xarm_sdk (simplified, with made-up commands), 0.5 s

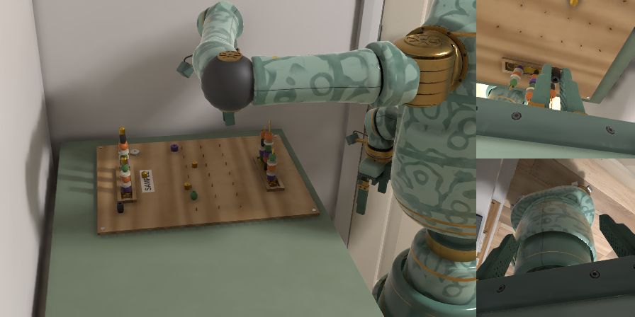R 228 -60 715, 0 0 -100, 0 -100 0, 110. L 466 225 973, -7 -8 -99, 73 -68 1, 13. Base. Camera -252 1215 1583, 49 -71 -50, -81 -59 3
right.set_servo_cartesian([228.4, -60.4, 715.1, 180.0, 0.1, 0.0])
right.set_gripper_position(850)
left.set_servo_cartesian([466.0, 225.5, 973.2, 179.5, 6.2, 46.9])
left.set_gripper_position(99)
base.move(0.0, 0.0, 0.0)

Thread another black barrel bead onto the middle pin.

right.set_servo_cartesian([228.3, -60.5, 715.2, 180.0, 0.0, 0.0])
left.set_servo_cartesian([391.2, 186.5, 1000.5, 179.9, 6.7, 46.9])
left.set_gripper_position(1)
